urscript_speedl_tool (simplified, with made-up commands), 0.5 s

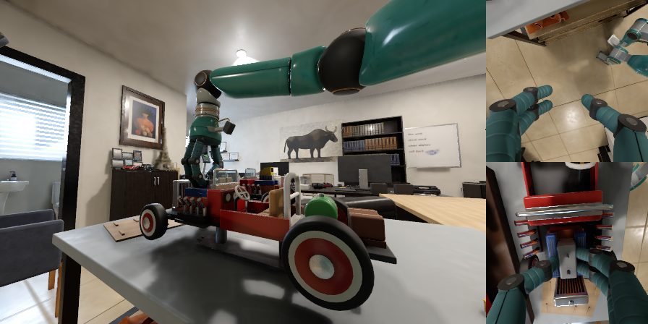R -91 16 390, -2 100 -2, -52 -2 -85, 19, tips 0 -17 145, 12 18 147, -12 19 146. L -386 -62 155, 0 100 0, 63 0 -78, 39, tips 0 29 145, 12 -28 147, -12 -28 146. Base. Camera 154, 0 -7 100, 100 0 0

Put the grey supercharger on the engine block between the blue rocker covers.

right: speedl(in_tool([-0.001, -0.001, -0.005, 0.00, 0.00, 0.00]), a=5)
right: rq_move(221)
right: set_thumb([0.000, -0.028, 0.013])
right: set_index([0.000, 0.027, 0.008])
right: set_middle([0.000, 0.025, 0.008])
left: speedl(in_tool([0.045, 0.023, 0.000, 0.00, 0.00, 0.10]), a=5)
left: rq_move(174)
left: set_thumb([0.000, 0.000, 0.000])
left: set_index([0.000, 0.000, 0.000])
left: set_middle([0.000, 0.000, 0.000])
set_base([0.000, 0.000, 0.000])
